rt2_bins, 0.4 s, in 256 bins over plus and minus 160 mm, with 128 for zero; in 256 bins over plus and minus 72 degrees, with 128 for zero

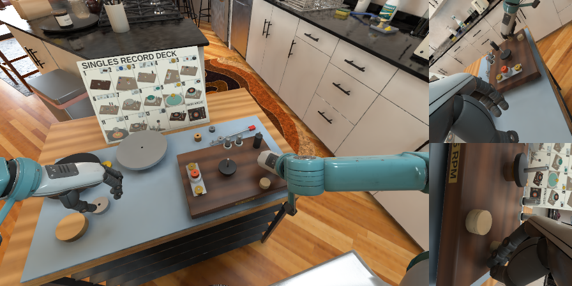R 405 -316 69, 22 -62 -75, 86 49 -15, 0, tips 12 38 123, 23 43 123, 6 56 127. L 387 151 173, 1 0 -100, -42 91 0, 34, tips 15 -22 124, 24 -71 125, 6 -71 125. Base. Head -18 49. Camera 142 -24 561, 63 -20 -75, -30 -95 0

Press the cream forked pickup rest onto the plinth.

0 128 128 130 128 128 128 255 128 128 128 128 128 128 128 128 128 128 128 128 128 128 128 165 128 128 128 128 128 128 128 128 128 128 128 128 128 128
